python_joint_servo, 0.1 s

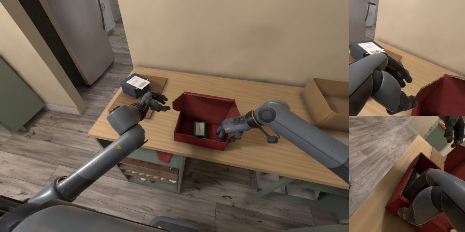R joints 33 59 -44 111 91 -63 -46, 494 -133 857, 0 0 -100, 1 100 0, 10, tips 17 33 123, 25 60 125, 6 60 125, -14 43 57. L joints -4 38 -25 130 0 -50 102, 546 143 965, 45 -68 -58, -84 -55 -1, 28, tips 17 -25 124, 26 -69 125, 6 -69 124, -13 -40 67. Torso joints 659. Base. Head 12 50. Camera 125 16 1409, 63 13 -77, 21 -98 0
right.servo_j([0.577, 1.029, -0.760, 1.944, 1.580, -1.099, -0.801])
right.gripper.move(0.010)
right.move_thumb(0.017, 0.033, 0.123)
right.move_index(0.025, 0.060, 0.125)
right.move_middle(0.006, 0.060, 0.125)
right.move_ring(-0.014, 0.043, 0.057)
left.servo_j([-0.069, 0.660, -0.443, 2.274, 0.003, -0.878, 1.784])
left.gripper.move(0.028)
left.move_thumb(0.017, -0.025, 0.124)
left.move_index(0.026, -0.069, 0.125)
left.move_middle(0.006, -0.069, 0.124)
left.move_ring(-0.013, -0.040, 0.067)
torso.move(0.659)
base.move(0.000, 0.000, 0.000)
head.move(0.207, 0.873)

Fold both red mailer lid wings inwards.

right.servo_j([0.586, 1.060, -0.732, 1.989, 1.600, -1.115, -0.760])
right.gripper.move(0.025)
right.move_thumb(0.017, 0.023, 0.123)
right.move_index(0.026, 0.071, 0.125)
right.move_middle(0.006, 0.070, 0.125)
right.move_ring(-0.014, 0.042, 0.062)
left.servo_j([-0.047, 0.836, -0.386, 2.254, 0.285, -0.725, 1.674])
left.gripper.move(0.030)
left.move_thumb(0.017, -0.024, 0.124)
left.move_index(0.025, -0.070, 0.124)
left.move_middle(0.006, -0.070, 0.124)
left.move_ring(-0.013, -0.040, 0.066)
